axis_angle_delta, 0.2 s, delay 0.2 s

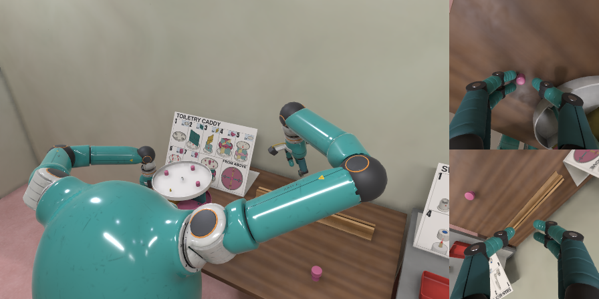R 471 -326 1100, 33 -6 -94, 76 60 23, 30, tips 0 -24 146, 12 23 147, -12 23 147. L 462 258 782, 0 0 -100, 45 -89 0, 25, tips 0 21 145, 12 -21 146, -12 -20 146. Base. Camera -431 -471 1753, 77 34 -55, 39 -92 -3

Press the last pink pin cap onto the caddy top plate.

right position: 0.0 0.0 0.0; thumb: 0.0 0.0 0.0; index: 0.0 0.1 0.0; middle: 0.0 0.0 0.0
left position: 0.0 0.1 -0.2; gripper: 1.4; thumb: 0.0 -0.6 0.1; index: 0.0 0.6 0.0; middle: 0.0 0.6 0.0
base: 0.0 0.0 0.0
